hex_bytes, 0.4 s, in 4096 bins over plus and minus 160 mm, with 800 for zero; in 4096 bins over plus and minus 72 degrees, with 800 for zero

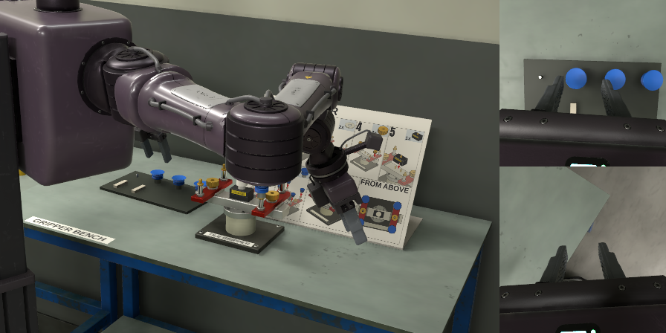R 201 531 1133, 42 91 8, 19 0 -98, 43. L -219 623 1754, 22 92 32, 83 0 -56, 52. Base. Camera 714, 1 35 94, 100 -3 0

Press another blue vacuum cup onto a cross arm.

8018018018008008009B381C77C8BD8177FD7C784F800800800
